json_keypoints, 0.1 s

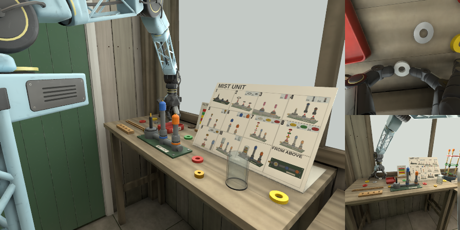R 866 -134 10, 1 2 -100, 72 69 2, 34, tips 0 -31 158, 30 125 157, 0 26 160, -30 125 157. Camera -216 -461 312, 93 28 -23, 28 -96 -1
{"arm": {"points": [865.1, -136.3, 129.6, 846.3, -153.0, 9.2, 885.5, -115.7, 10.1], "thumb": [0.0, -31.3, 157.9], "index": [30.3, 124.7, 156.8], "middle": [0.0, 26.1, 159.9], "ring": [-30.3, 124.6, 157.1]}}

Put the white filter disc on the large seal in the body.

{"arm": {"points": [865.0, -136.5, 129.6, 852.3, -147.4, 9.3, 879.4, -121.5, 9.9], "thumb": [0.0, -29.2, 157.4], "index": [30.3, 122.6, 157.8], "middle": [0.0, 21.9, 159.9], "ring": [-30.3, 123.8, 157.3]}}
